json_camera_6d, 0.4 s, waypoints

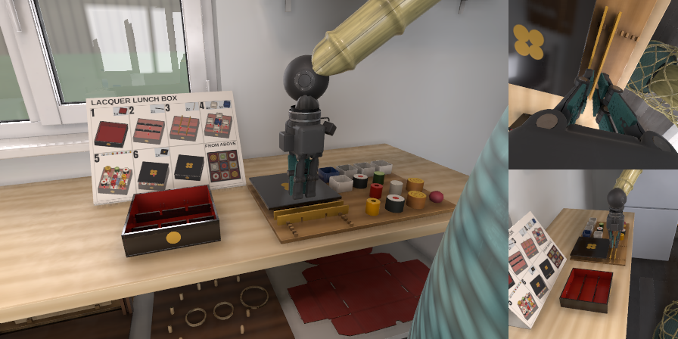R 105 42 628, 3 93 36, 26 34 -90, 11. Base. Camera 356, -3 -93 -36
{"arm": {"position": [0.105, 0.042, 0.628], "rotation": [0.964, -0.119, 0.236, 0.263, 0.343, -0.902], "gripper": 0.011}, "base": [0.000, 0.000, 0.000]}

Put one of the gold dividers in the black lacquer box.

{"arm": {"position": [0.135, 0.057, 0.631], "rotation": [0.964, -0.124, 0.234, 0.263, 0.341, -0.902], "gripper": 0.011}, "base": [0.000, 0.000, 0.000]}
